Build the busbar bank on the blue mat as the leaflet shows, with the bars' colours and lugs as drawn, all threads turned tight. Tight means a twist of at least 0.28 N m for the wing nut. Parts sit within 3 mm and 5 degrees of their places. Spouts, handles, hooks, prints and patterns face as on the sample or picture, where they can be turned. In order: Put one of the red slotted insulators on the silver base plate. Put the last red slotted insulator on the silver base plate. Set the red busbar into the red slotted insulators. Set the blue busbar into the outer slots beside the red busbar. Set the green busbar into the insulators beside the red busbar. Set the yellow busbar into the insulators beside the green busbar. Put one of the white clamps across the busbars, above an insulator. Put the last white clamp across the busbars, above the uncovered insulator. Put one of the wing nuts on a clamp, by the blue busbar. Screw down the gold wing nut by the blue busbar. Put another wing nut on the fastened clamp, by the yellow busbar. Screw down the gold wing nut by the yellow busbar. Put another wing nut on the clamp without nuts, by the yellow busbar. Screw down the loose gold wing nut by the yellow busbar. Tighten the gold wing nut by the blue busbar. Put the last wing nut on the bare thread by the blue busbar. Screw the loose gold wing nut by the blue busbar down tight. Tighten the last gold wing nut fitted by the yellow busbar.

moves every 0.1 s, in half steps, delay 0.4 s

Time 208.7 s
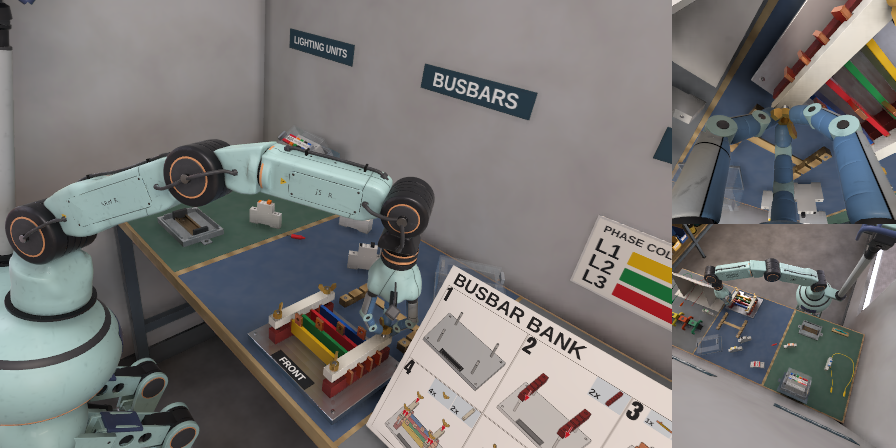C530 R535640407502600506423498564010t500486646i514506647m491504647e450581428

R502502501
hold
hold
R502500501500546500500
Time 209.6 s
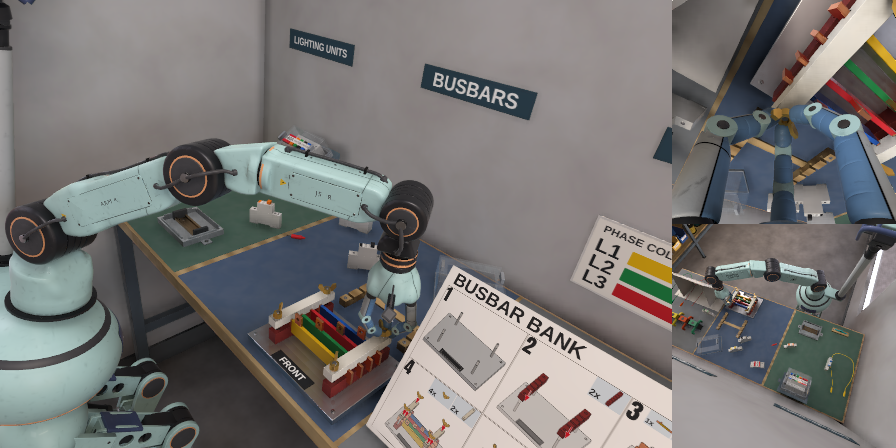C530 R535641407503600506433498574010t500487646i515506646m491504647e450580428

R500500500500610500500
R500502500498610499500
R497500500498612499500
R499500502500610500500
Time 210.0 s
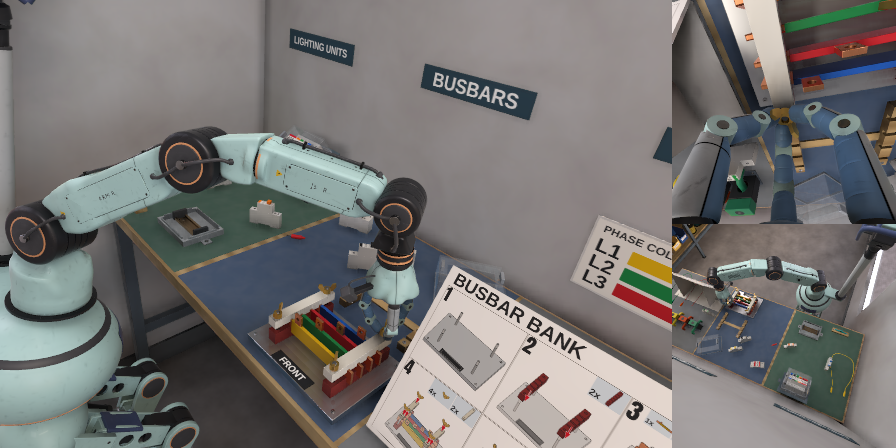C530 R535641406507600501510498599010t500487646i515506646m492504647e448576431

R499502502500610500500
R499502502500612500500
R499500502498610499500
R499502502498604499500
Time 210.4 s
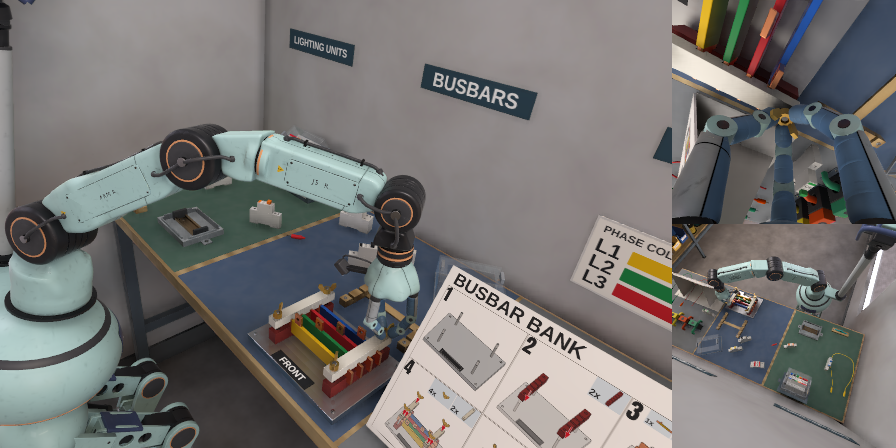C530 R535641405505600495582499558010t500487646i514506646m491505647e448576432

R499502502500564500500
R500500503500524500500
hold
hold
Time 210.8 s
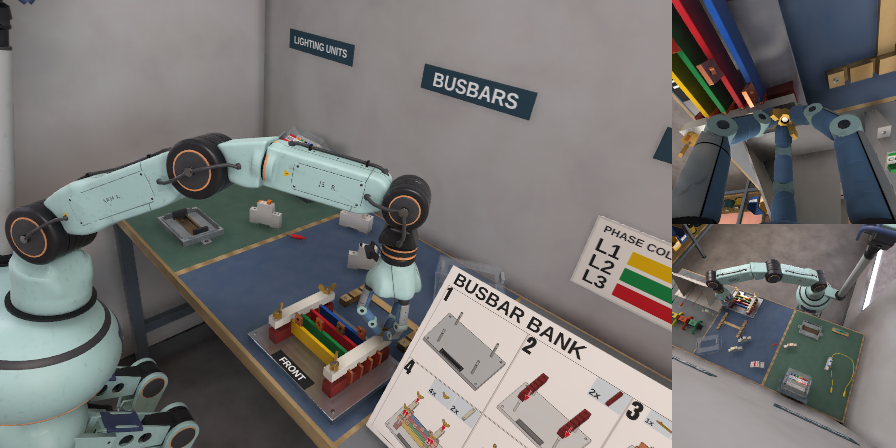C530 R534641405500600492597499477010t500487646i514506646m491505647e451580432

Rt501509496i488492494m509495496
Rt500503499i496497498m503498499
Rt500499500i501500500m499501500
R500502500t500497500i503501500m497502500
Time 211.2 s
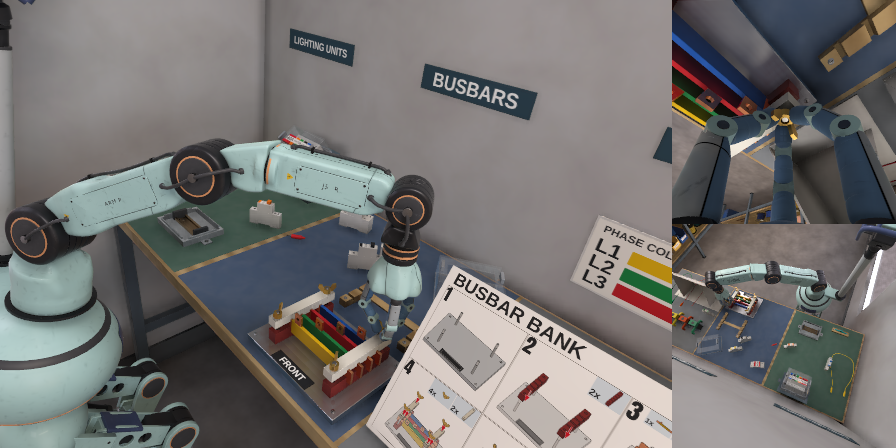C530 R534641405498600492587498450010t500487646i514507646m490505647e452582432

Rt500495499i504502499m496503499
Rt500490500i508505500m489507499
Rt500489500i506505500m491505499
Ri502502501m494504500
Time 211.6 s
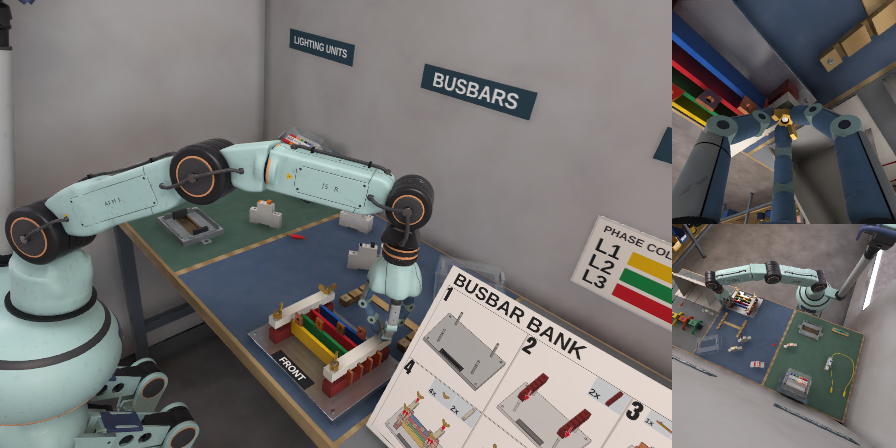C530 R534641405498600492587498450012t500486646i514507647m489505648e452582432

R500496500t500500501
R500478500500498500500
R499460502503490500500
R495464509507460501500
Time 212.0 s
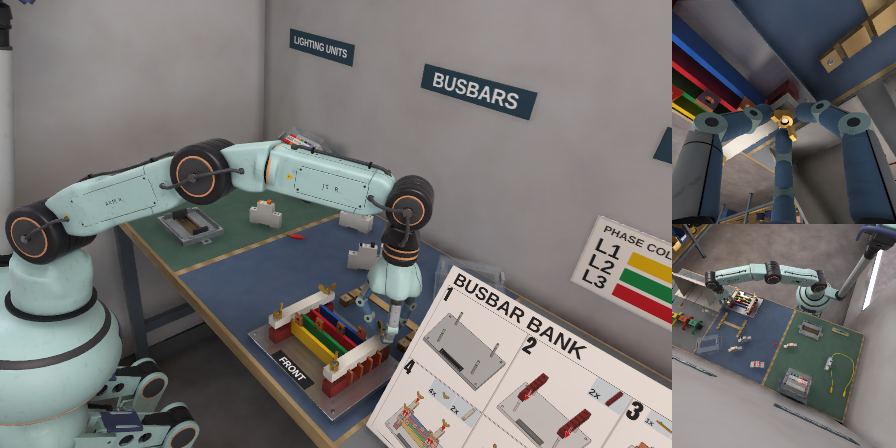C530 R534641405498600492587498451029t500477646i521511646m482510646e452582432

R493480518510428503500
R492488522513410506500
R492492522513406506500
R491494521515404504500
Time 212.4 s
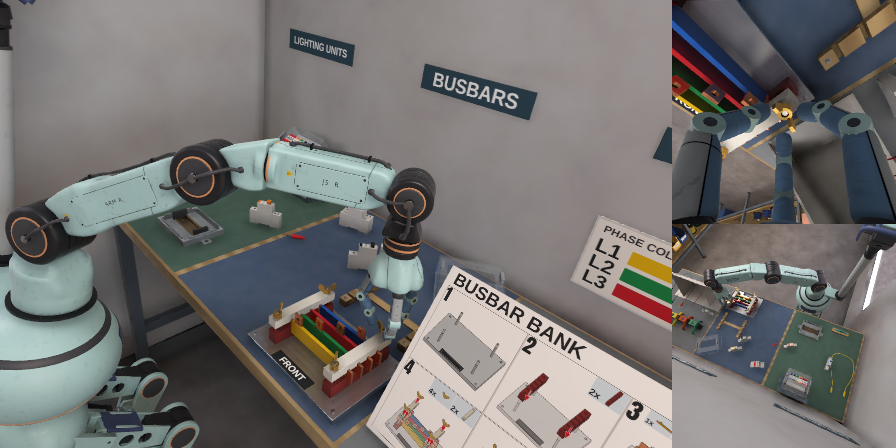C530 R534637406498600493589499454031t500476647i520511647m480512647e452582431

R491492524515404504500
R490492522513406503500
R491494524514404501500
R491494524518404497500
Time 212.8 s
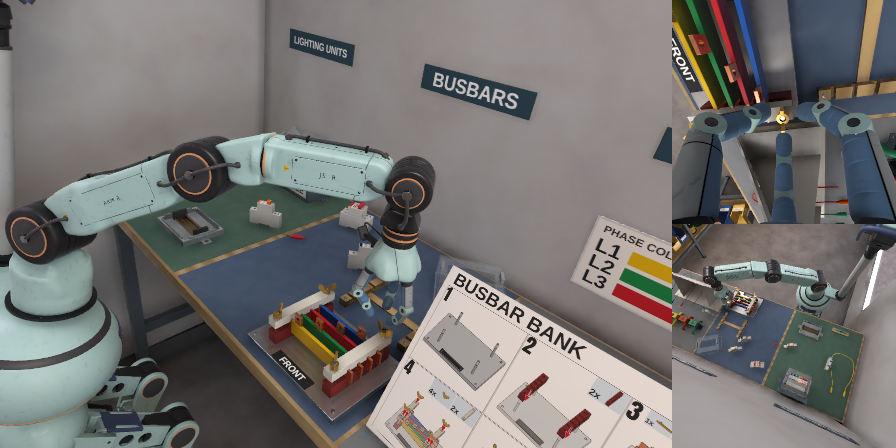C530 R532633410497600500599503514030t500477647i520511647m480512647e451581431

R491494521521406494500
R491492521519406492500
R492494522520404491500
R492494522520406491500
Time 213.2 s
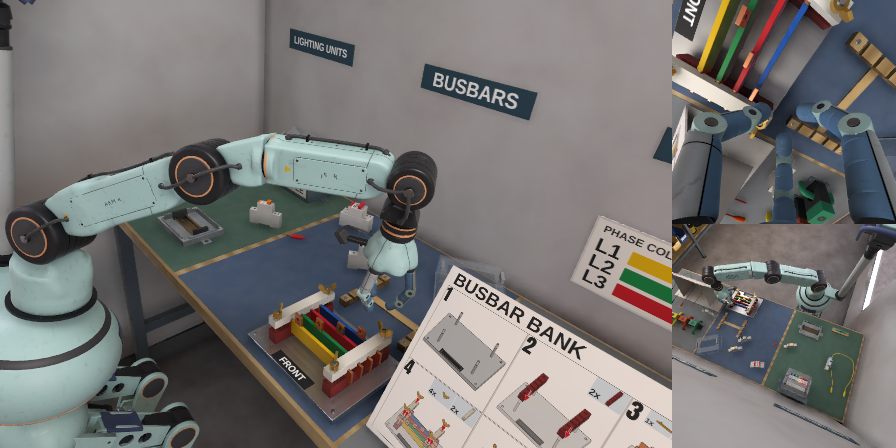C530 R530631415492599507564499577030t500477647i520511647m480512647e452582431

R491494521520410491500
R493496518516428493500
R496496512509452495500
R498498506505474497500
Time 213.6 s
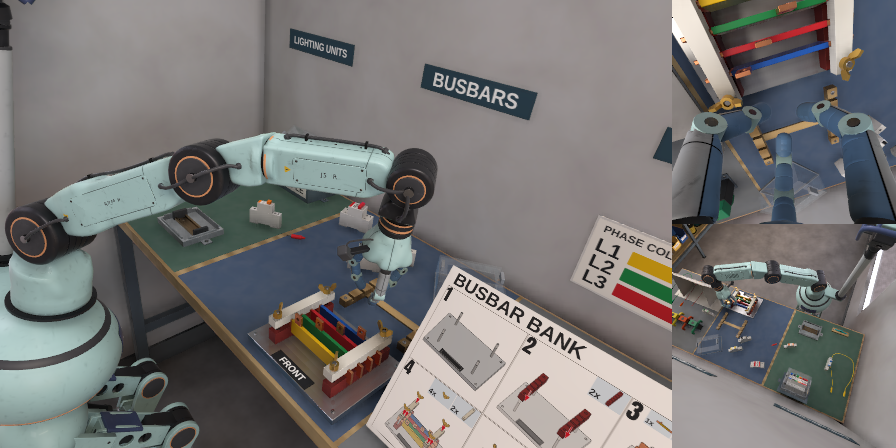C530 R528630421490598516497484599030t500477647i520511647m480512647e452582431

hold
hold
hold
hold
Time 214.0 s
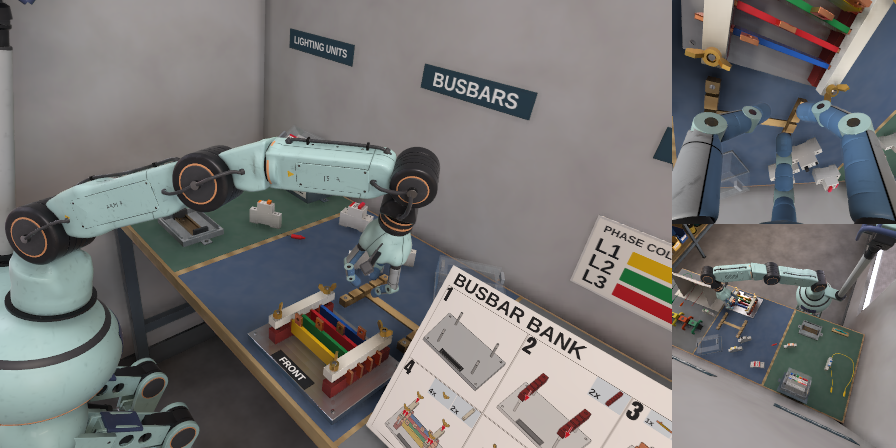C530 R527629424485597521445475580030t500477647i520511647m480512647e453585431

Rt500488500i510506500m490506500
Rt500476500i521512500m480512500
Rt500467500i529517500m471517500
Rt500463499i533520499m467519499
Rt500462499i533519500m467519500
